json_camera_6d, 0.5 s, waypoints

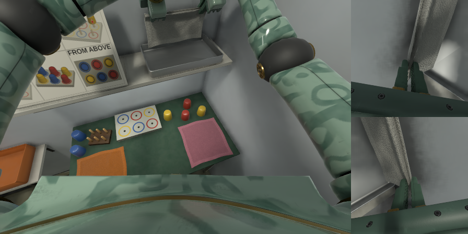R 103 -433 505, -22 -18 96, -24 -94 -23, 8. L -86 -376 468, -24 -19 95, 22 94 25, 8. Base. Head 0 58. Camera 746, 0 -53 -85
{"right": {"position": [0.103, -0.433, 0.505], "rotation": [-0.944, 0.285, -0.168, -0.242, -0.941, -0.235], "gripper": 0.008}, "left": {"position": [-0.086, -0.376, 0.468], "rotation": [0.945, -0.272, 0.181, 0.224, 0.943, 0.246], "gripper": 0.008}, "base": [0.000, 0.000, 0.000], "head": [0.001, 1.012]}

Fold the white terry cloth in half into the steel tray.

{"right": {"position": [0.104, -0.430, 0.508], "rotation": [-0.944, 0.284, -0.166, -0.242, -0.942, -0.233], "gripper": 0.008}, "left": {"position": [-0.087, -0.373, 0.471], "rotation": [0.945, -0.273, 0.183, 0.225, 0.943, 0.245], "gripper": 0.008}, "base": [0.000, 0.000, 0.000], "head": [0.000, 1.012]}
